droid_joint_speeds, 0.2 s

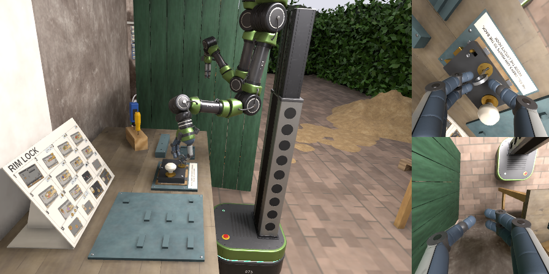R joints 37 0 138 -30 -107 -149, 325 -469 303, -1 0 -100, -8 100 0, 16, tips 0 -17 146, 12 16 147, -12 16 146. L joints 28 3 96 -27 -107 -75, 426 426 85, 18 -12 -98, -73 65 -22, 26, tips 0 22 146, 12 -21 147, -12 -21 147. Torso joints 789. Base. Camera 339 1507 616, -2 -93 -37, -100 -1 6

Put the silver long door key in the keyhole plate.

[0.00, 0.00, 0.00, 0.00, 0.00, 0.00, 0.88, 0.000, 0.000, 0.000, 0.000, 0.000, 0.000, 0.000, 0.000, 0.000, 0.02, 0.00, 0.02, 0.00, 0.00, -0.02, 0.79, 0.000, 0.000, 0.000, 0.000, 0.000, 0.000, 0.000, 0.000, 0.000, 0.000, 0.000, 0.000, 0.00]
